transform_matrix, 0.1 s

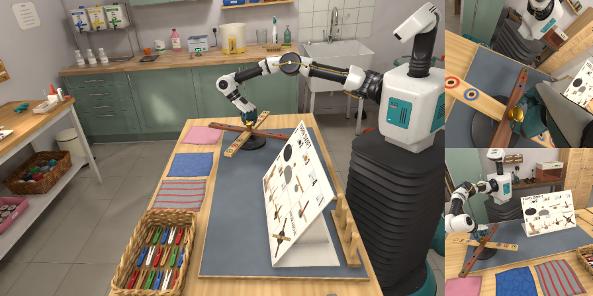R 414 -523 123, -1 0 -100, -47 88 1, 16, tips 14 25 125, 16 68 126, 6 45 62, -10 43 56, -22 42 51. Base. Camera 1118 563 770, -38 -77 -51, -86 50 -10
matrix: -0.880 -0.475 -0.013 0.414 -0.475 0.880 0.001 -0.523 0.011 0.007 -1.000 0.123; gripper: 0.016; thumb: 0.014 0.025 0.125; index: 0.016 0.068 0.126; middle: 0.006 0.045 0.062; ring: -0.010 0.043 0.056; little: -0.022 0.042 0.051
base: 0.000 0.000 0.000

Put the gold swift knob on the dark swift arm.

matrix: -0.866 -0.500 -0.008 0.414 -0.500 0.866 0.003 -0.523 0.006 0.006 -1.000 0.123; gripper: 0.021; thumb: 0.015 0.022 0.125; index: 0.017 0.072 0.126; middle: 0.006 0.045 0.063; ring: -0.011 0.042 0.056; little: -0.021 0.041 0.052
